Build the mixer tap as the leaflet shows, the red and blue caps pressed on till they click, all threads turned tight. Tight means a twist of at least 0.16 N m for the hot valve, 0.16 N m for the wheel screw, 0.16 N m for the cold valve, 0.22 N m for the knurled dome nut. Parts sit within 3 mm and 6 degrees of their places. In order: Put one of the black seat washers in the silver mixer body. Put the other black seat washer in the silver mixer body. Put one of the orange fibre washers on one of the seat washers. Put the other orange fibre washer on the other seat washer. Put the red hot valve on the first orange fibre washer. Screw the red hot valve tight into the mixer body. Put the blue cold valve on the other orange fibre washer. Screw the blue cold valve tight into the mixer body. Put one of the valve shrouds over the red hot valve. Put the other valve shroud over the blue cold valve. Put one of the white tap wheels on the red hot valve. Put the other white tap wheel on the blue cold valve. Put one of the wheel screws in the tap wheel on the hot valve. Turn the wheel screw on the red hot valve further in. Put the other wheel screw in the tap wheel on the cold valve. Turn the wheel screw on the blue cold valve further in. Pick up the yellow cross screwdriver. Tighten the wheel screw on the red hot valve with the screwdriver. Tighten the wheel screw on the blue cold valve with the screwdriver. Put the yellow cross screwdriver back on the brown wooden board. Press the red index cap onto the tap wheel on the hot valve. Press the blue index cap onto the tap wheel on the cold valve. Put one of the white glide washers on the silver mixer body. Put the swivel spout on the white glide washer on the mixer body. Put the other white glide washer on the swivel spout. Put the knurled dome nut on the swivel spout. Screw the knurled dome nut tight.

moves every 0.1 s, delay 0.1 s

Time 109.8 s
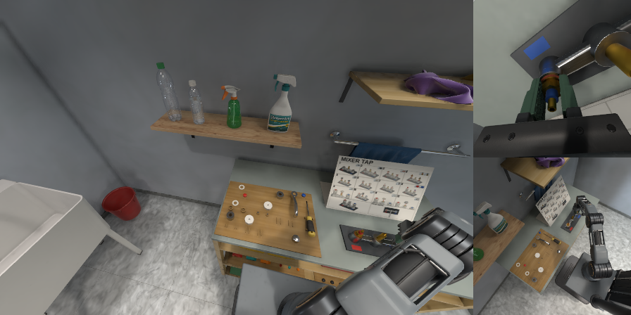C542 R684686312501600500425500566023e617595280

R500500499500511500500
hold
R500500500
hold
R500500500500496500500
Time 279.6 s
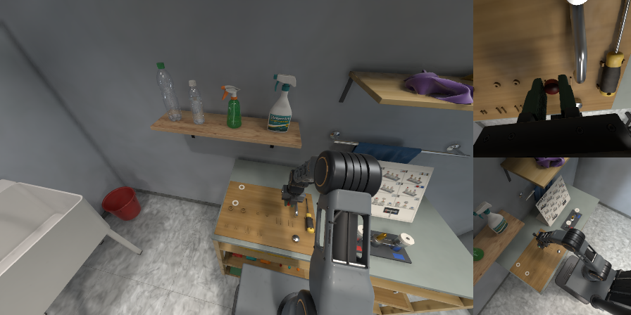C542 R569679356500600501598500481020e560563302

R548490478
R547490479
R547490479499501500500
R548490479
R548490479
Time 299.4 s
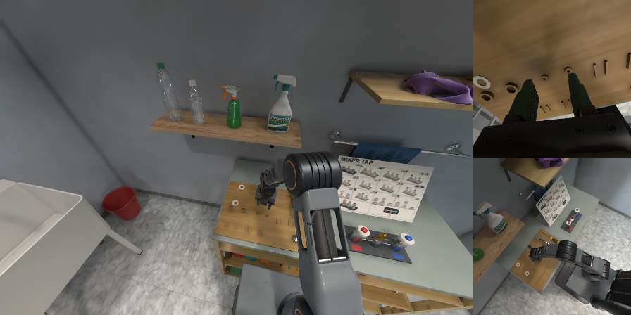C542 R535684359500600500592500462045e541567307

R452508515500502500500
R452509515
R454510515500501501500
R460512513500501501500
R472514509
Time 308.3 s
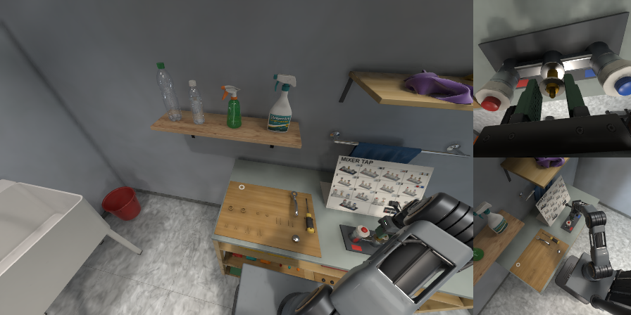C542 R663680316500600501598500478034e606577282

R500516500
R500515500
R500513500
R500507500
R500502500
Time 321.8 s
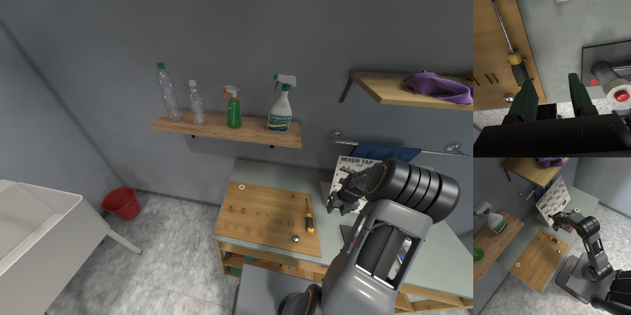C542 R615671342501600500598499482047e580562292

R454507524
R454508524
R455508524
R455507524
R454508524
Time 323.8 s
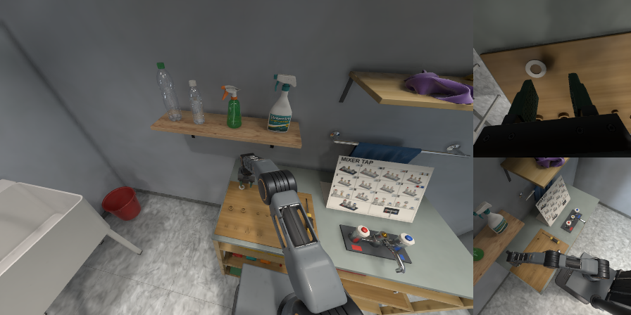C542 R517688394500600500599500483047e531601321

R494509504
hold
hold
hold
hold
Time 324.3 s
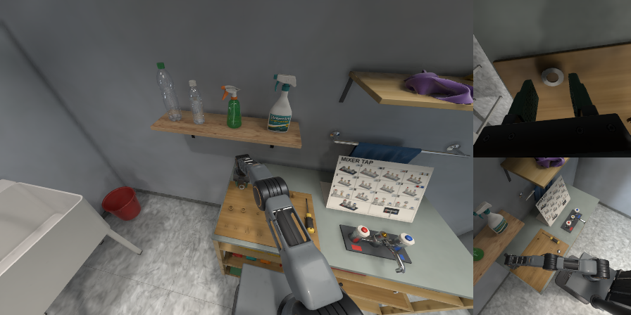C542 R510693397500600500599500483047e529608322

R500507500
R500514500
R500515500
R500511500
R500506500
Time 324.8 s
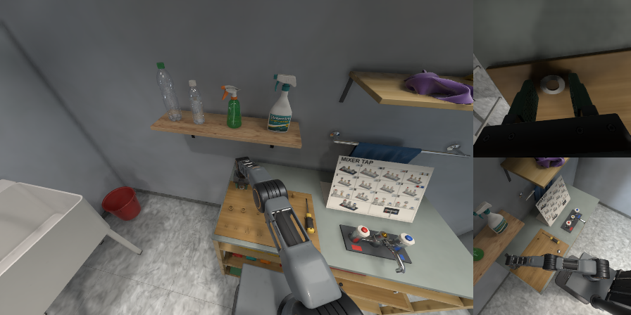C542 R510698397500600500599500483047e529612322

hold
hold
R500500500500500499482
hold
hold
hold
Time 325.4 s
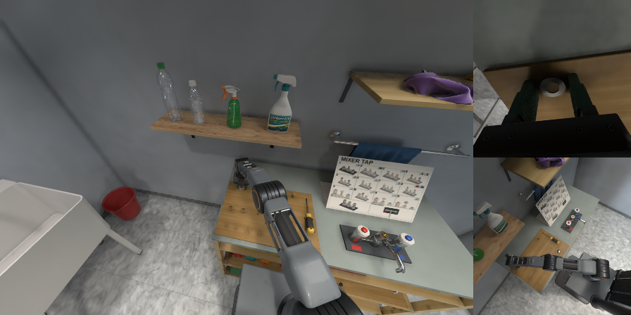C542 R510699397501600500599499483046e529614323

hold
hold
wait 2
R501500500500500500494
hold
hold
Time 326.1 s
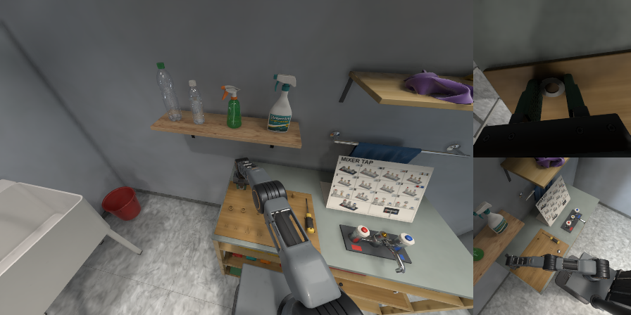C542 R510699397500600500599500483034e529613323

hold
R504490498
R511481494
R524477488
R535480481
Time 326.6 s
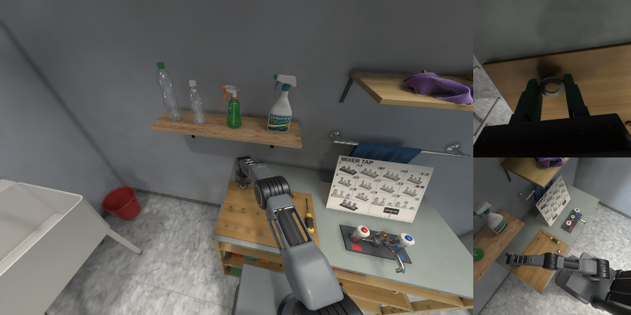C542 R514694395500600501599500483034e530607322

R542483478
R545486477500501500500
R545489476
R546491476
R546491476
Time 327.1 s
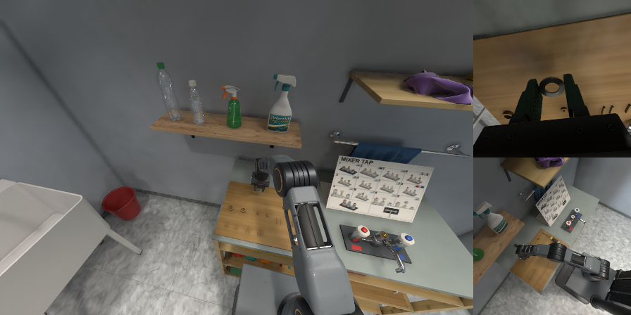C542 R537686383500600501598500482034e541584318

R546491476
R545491477
R545491477
R546491477499501500500
R546491476
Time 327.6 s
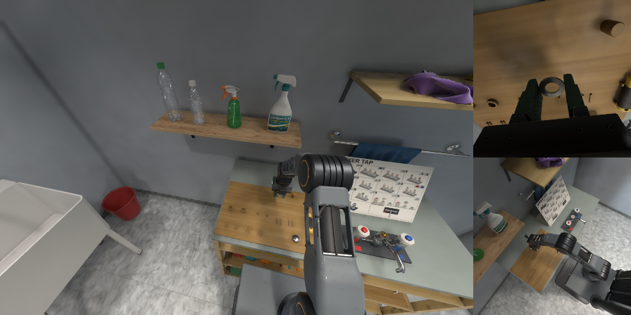C542 R562681370500600501598500482034e554572311

R545491476
R545491477
R546491477
R546491476
R545491476500501500500
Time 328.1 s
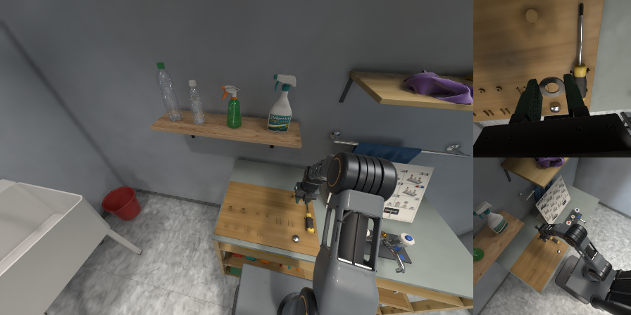C542 R587676357500600500598500481034e567565303

R545490477
R545491477
R546491477
R546491477
R545491477
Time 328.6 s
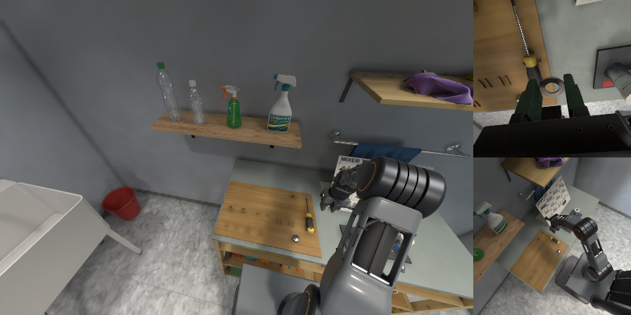C542 R612671344500600501598500481033e578562294

R545491477
R546491477500501499500
R546491476
R545491477
R545491477
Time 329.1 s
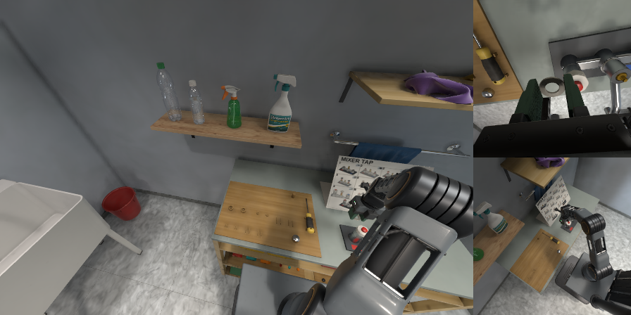C542 R637666331500600501598500480034e588562286

R545492477
R544494477
R540498479500501500500
R530504485
R518508491
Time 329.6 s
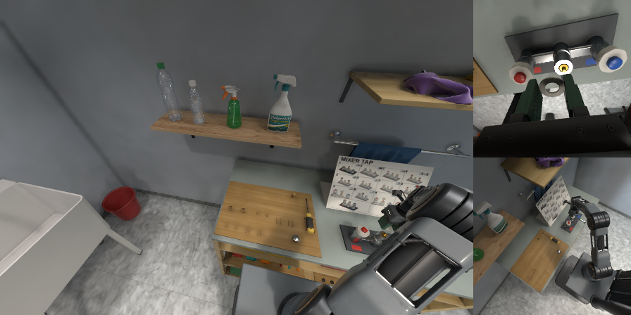C542 R660663318500600501598500479034e599567280

R508506497
hold
R500500500
hold
R500501500
R500508500
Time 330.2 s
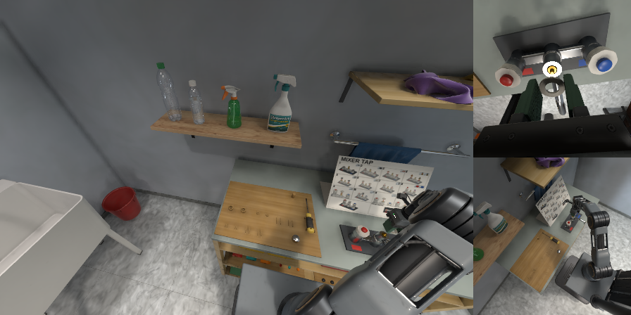C542 R664665317500600500598500479034e602570280

R499516499
R499519499
R499518499
R500514499
R500511500
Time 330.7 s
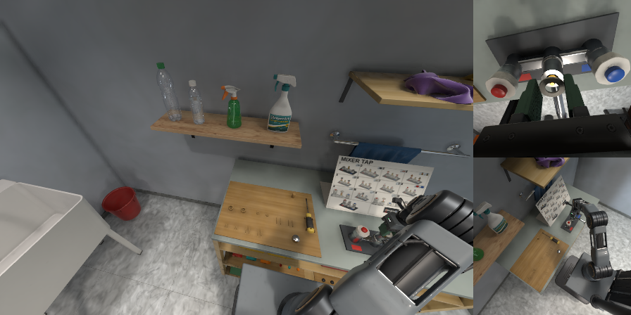C542 R663674316500600500598500479034e604573281

R500509500
R500507500
R500504500
hold
hold
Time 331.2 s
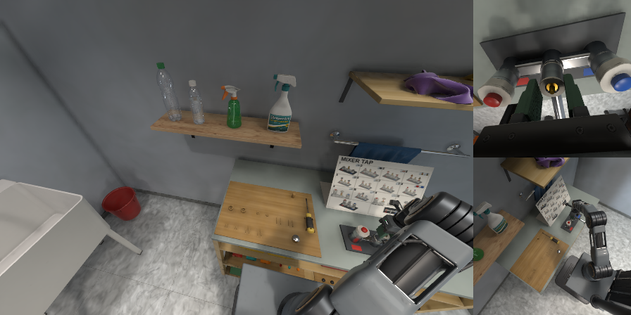C542 R663678316500600500598500479034e606576282

R500500500500500500510
hold
hold
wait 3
R499498500
R498488500500499500500
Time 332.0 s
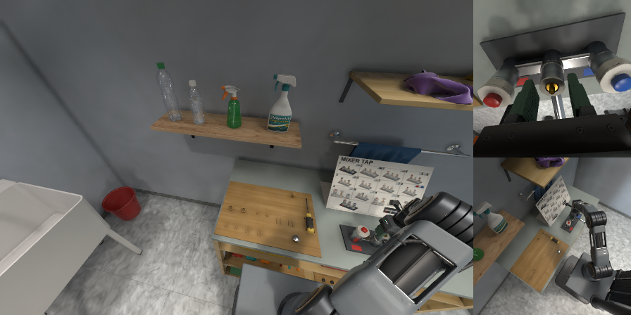C542 R663677316500600500598500479044e606576282

R495479500500498500500
R483478500500497500500
R469482501500496500500
R456489502500494500500
R449497502500493500500
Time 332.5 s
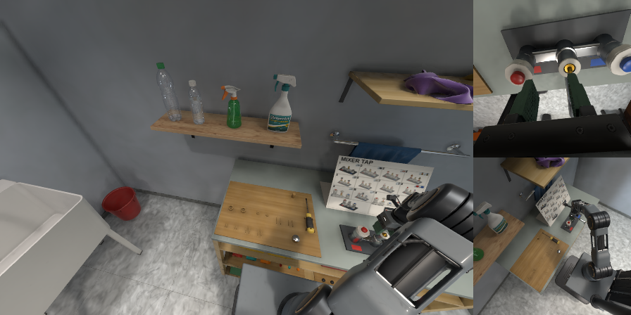C542 R653668317501600501599499485044e599567280

R446503501500493500500
R445506501500494500500
R445508502499493501500
R446509502499493501500
R447510501500493501500
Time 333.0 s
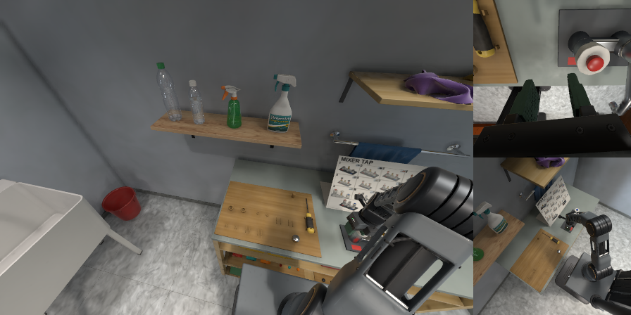C542 R624671318501600500600499498044e585556280

R447510501500493500500
R447510502500493500500
R447511502500493501500
R447512502500494501500
R448514501500494501500
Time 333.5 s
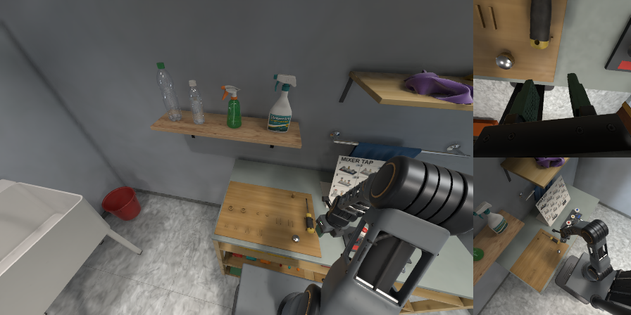C542 R594676319501600500599499511044e573552284

R452519501500493500500
R457523501500493500500
R471522502500495501500
R485519501500497501500
R495512501
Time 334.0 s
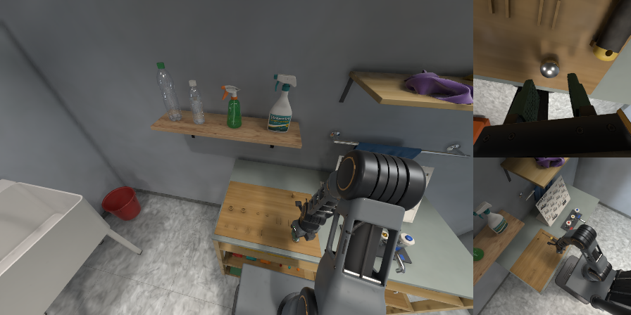C542 R573687320501600500598499522044e564556293

hold
R500500500
hold
hold
hold
R501508502
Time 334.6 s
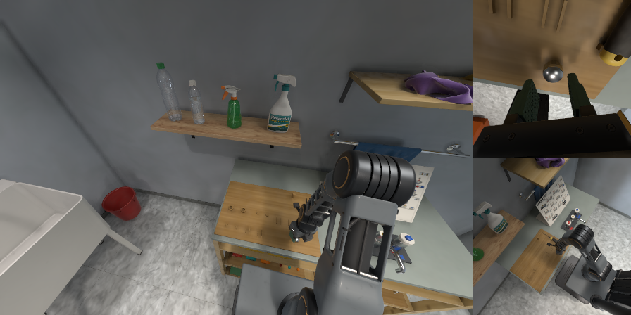C542 R572689320500600500598500522044e564558296

R501517503
R501519502
R500516501
R500510500
R500505500
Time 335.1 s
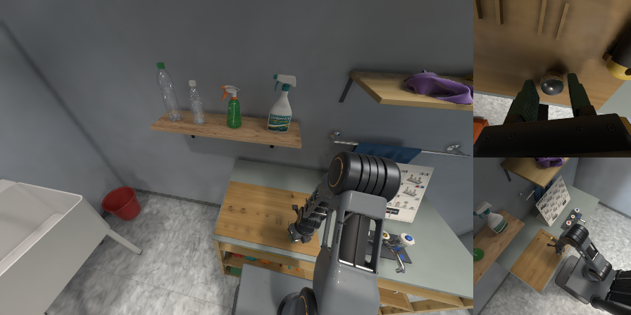C542 R572696321500600500598500522044e566564302

hold
hold
R500500500500500500479
R500501500
hold
hold
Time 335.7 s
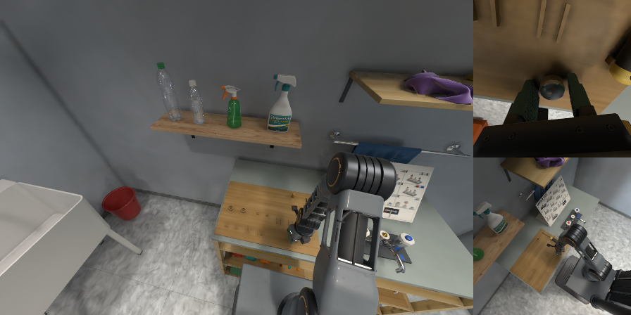C542 R572698321500600500598500522041e566565303

hold
hold
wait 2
R503489500500495500500
R509478499500489500500
R520472499500484500500
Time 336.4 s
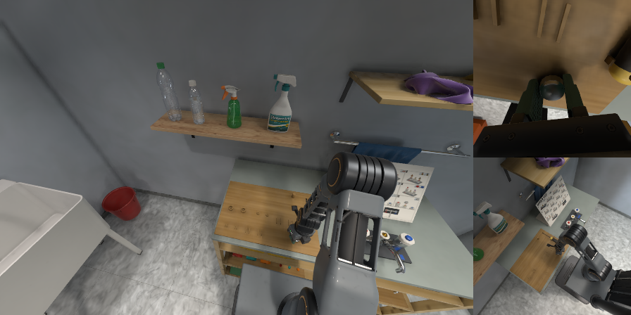C542 R573696320500600500597500525032e566564301

R532471499500480500500
R541473499500476500500
R547476498500475500500
R549480498500475500500
R551482499500474500500
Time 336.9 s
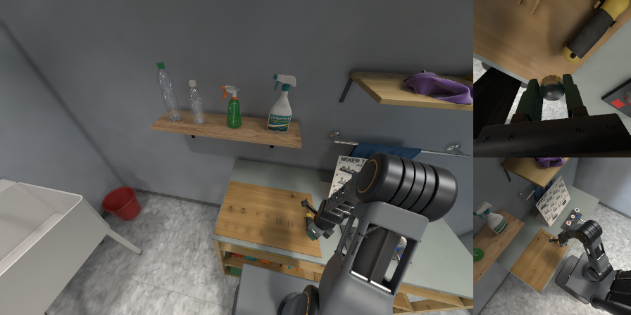C542 R591681320500600501580500560032e573555288

R551483499500474499500
R552484499500474499500
R552485499500474499500
R552486498500475500500
R551486498500475500500
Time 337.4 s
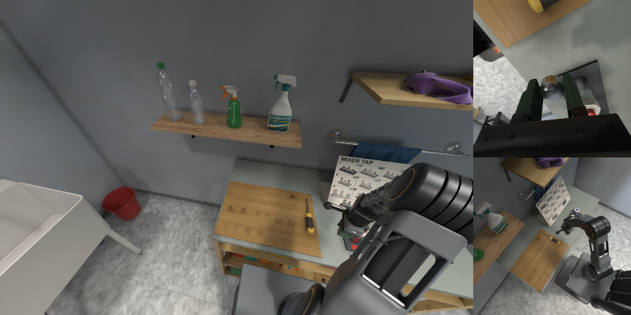C542 R619672319500600501542499591032e582555281

R551486498500474499500
R551485499500474499500
R551486499500475499500
R550489498500476500500
R547492498500477500500
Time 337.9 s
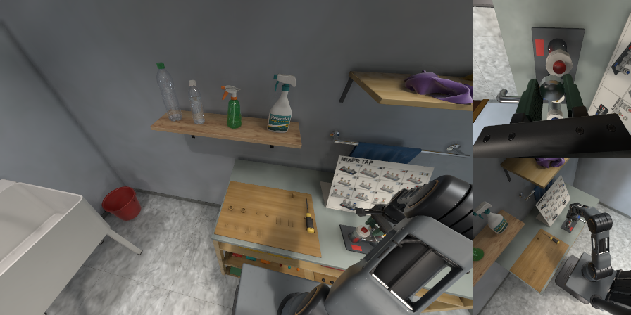C542 R644665317500600500500500600032e593561279

R535499499500482499500
R521505500500488499500
R509505500501494499500
hold
R500500500500500500500
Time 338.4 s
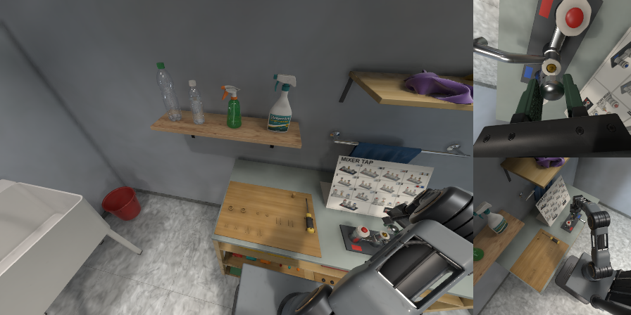C542 R663664317500600500467500594032e601569279

hold
hold
R499508499
R499516499
R500518500
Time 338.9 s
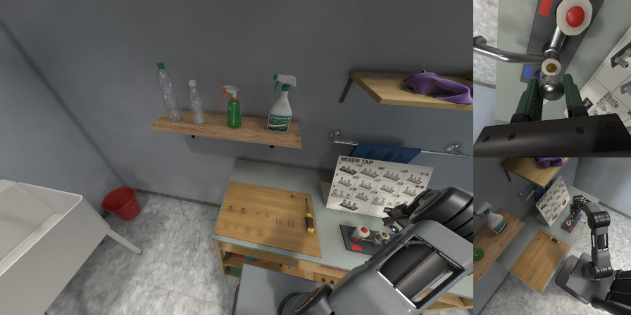C542 R663665317501600500467500594032e602569279

R500514500
R500511500
R500509500
R500508500
R500507500
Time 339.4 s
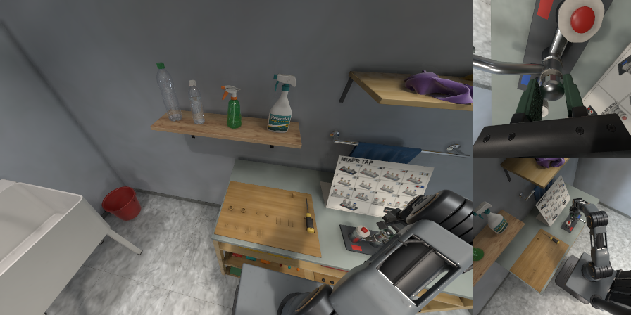C542 R663673316500600500467500594032e604573281

R500504500
hold
hold
R500501500500522500500
R500501500500544500500
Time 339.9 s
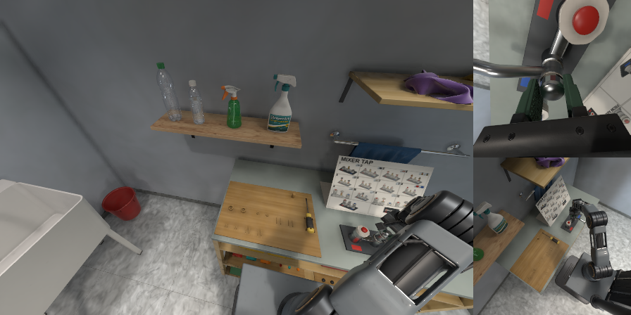C542 R663674316500600500471500596032e605574281

R500501500500551500500
R500501501500552500500
R500501501500552500500
R500501501500552500500
R500501500500552500500
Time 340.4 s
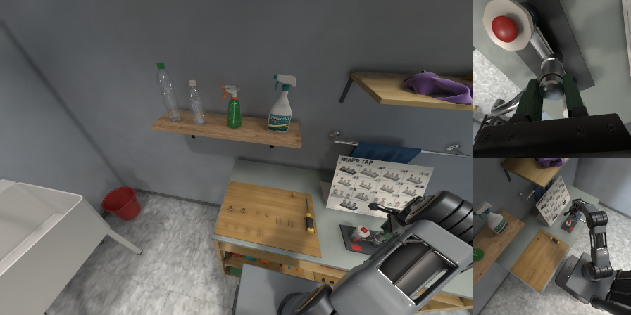C542 R663675317501600500561499579032e605574281

R500501500500552500500
R500501500500552501500
R501501500500552501500
R501501500500552500500
R501501500500553500500
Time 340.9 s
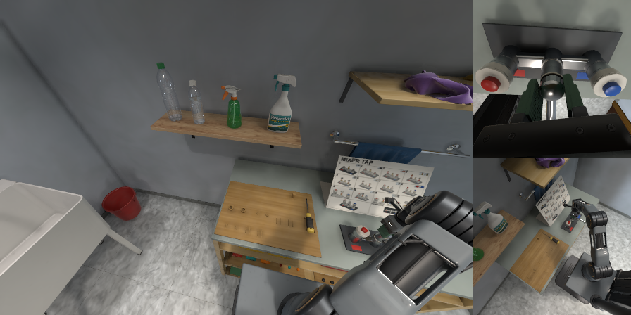C542 R664675317501600501600499493032e605574281

R500501500500552501500
R500501500500552501500
R500501499500552501500
R500501499500552501500
R500501499500552500500
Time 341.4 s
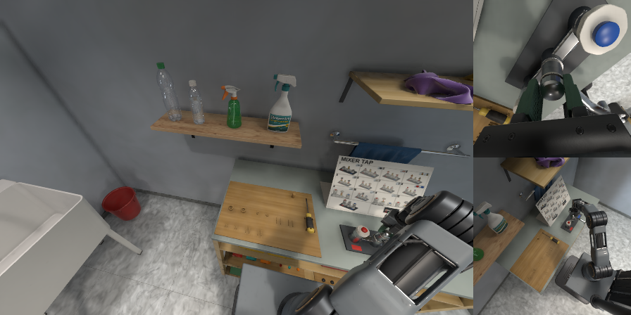C542 R664675316501600500550500414032e605574281

R500501499500552500500
R500501499500552501500
R500501499500552500500
R500501499500552500500
R499501499500552500500
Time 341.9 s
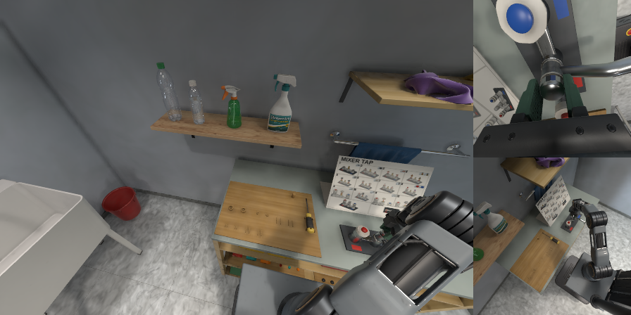C542 R664675316501600500456501410032e605574281

R499501499500552500500
R499501499500551500500
R499501500500552500500
R499501500500552500500
R499501500500551500500
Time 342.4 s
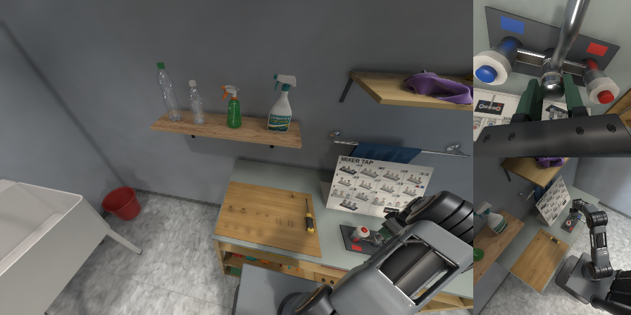C542 R663675316501600501401501486032e605574281

R499501500500552501500
R499501500500552501500
R499502500500548500510
R499502500500529500509
R499502500500510501500
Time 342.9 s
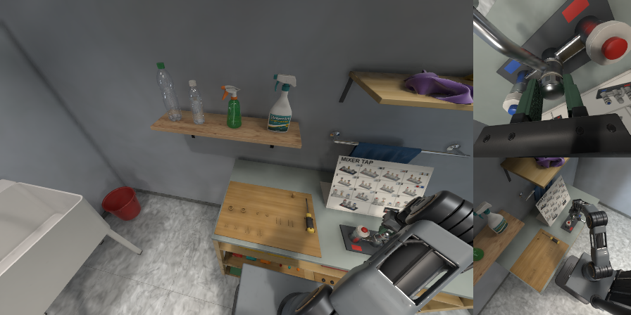C542 R663675316501600501429500570032e605574281

R500501500
R501499500500496500500
R500499500500478500500
R500500500500459500500
R500500500500451500500
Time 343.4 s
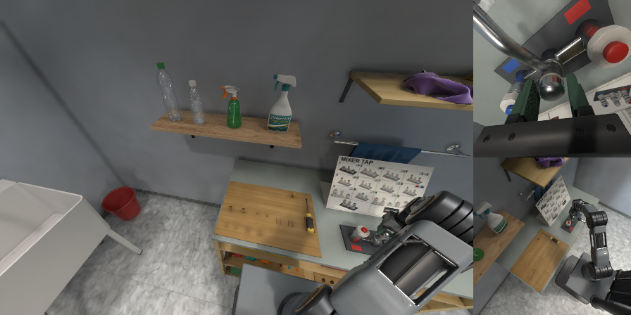C542 R663675316500600500417500555041e605574281

R500500500500449500500
R500500500500449500500
R500500500501449500500
R500500500501449500500
R500499500500449500500
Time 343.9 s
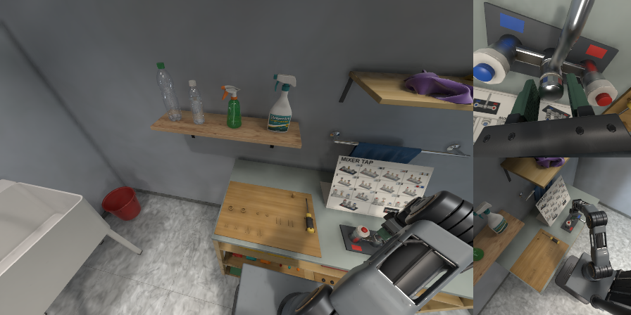C542 R663675316500600501407500463041e605574281

R500500500500449500500
R500500500500449500500
R501500500500449500500
R500500501500448500500
R500500500500449500500
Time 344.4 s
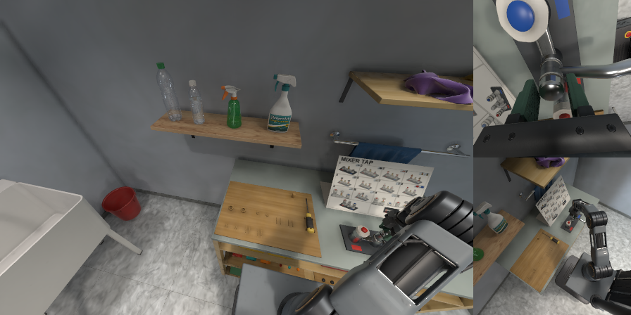C542 R663675316500600500478500403041e605574281

R500500500500449500500
R500500500500449500500
R500500500500449500500
R500500500500449500500
R500500500500449500500
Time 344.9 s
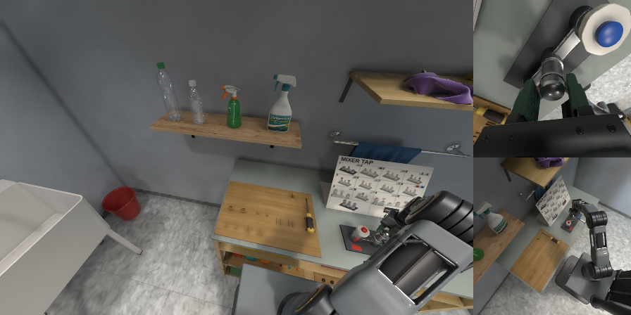C542 R663675316501600500568500427041e605574281

R500500500500449500500
R500500500500449500500
R500500500500449500500
R500500500500448500500
R500500500500449500500
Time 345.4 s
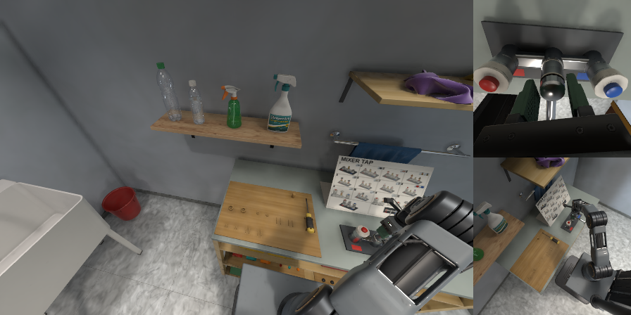C542 R663675316501600500599499514041e605574281

R500500500500449500500
R500500500500449500500
R500500500500449500500
R500500500500449500500
R500500500500449500500
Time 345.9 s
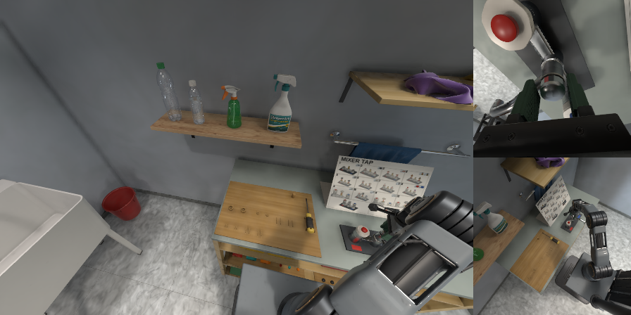C542 R663675316501600500544500590041e605574281

R500500500500449500500
R500499500500452500482
R500499500500467500500
R500500500500485500500
R501500500500495500500
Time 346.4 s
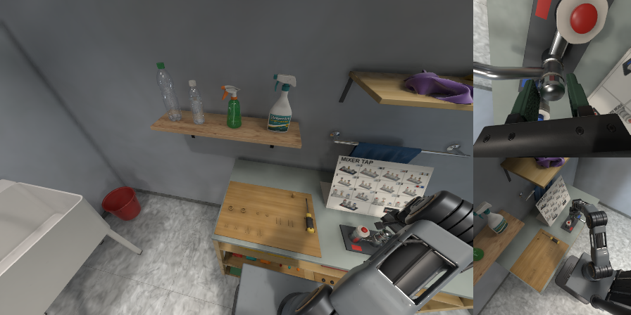C542 R663675316501600500468500595041e605574281

hold
R500500500
hold
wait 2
R500500500500522500500
R500500500500544500500
